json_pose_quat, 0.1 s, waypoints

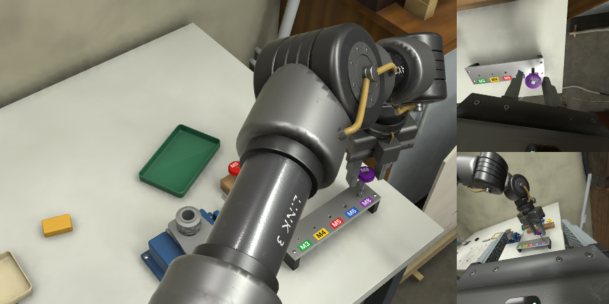R 543 -163 228, 56 83 -7, 80 -56 -21, 110. L 629 4 98, 0 0 -100, 35 -94 0, 40. Camera -6 208 856, 66 2 -75, 5 -100 1
{"right": {"position": [0.543, -0.163, 0.228], "rotation": [0.384, -0.679, -0.273, -0.564], "gripper": 0.110}, "left": {"position": [0.629, 0.004, 0.098], "rotation": [0.002, 0.984, 0.177, -0.001], "gripper": 0.040}}

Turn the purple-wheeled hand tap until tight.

{"left": {"position": [0.629, 0.004, 0.108], "rotation": [0.001, 0.983, 0.186, -0.001], "gripper": 0.079}}
